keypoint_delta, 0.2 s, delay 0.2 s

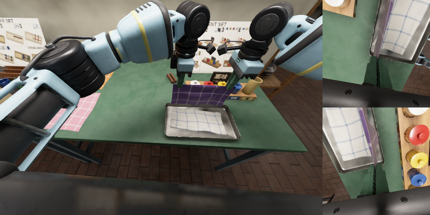R 278 290 337, 1 100 0, 6 0 100, 2. L 77 289 348, 0 100 -1, -5 -1 -100, 2. Base. Head 4 52. Camera 458, 0 79 61, 100 0 0

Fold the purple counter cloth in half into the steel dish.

R500501499500501496500501505 L500501500499501495500501504
